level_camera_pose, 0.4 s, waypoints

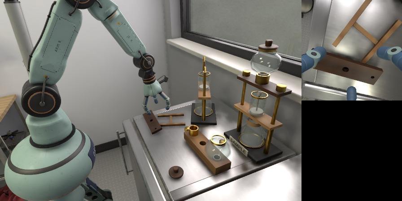R -21 498 834, 15 99 7, 9 6 -99, 88, tips 0 -52 146, 45 26 146, -45 26 147. Base. Camera 589, -5 48 88, 99 11 0
R495625459515599507509506401088t500500500i500500500m500500500 B500500500

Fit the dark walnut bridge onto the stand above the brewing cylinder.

R488636457516598508479511403089i501500500
